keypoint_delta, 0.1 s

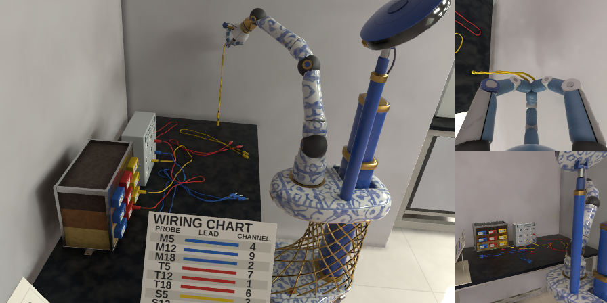R 44 538 1988, -47 67 58, 43 -40 81, 1, tips 0 -8 133, 8 4 133, -6 5 132. Base. Camera 990, 4 50 86, 100 -7 0

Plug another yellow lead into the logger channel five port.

R498522480503502501500507494t500507495i490495492m508495494
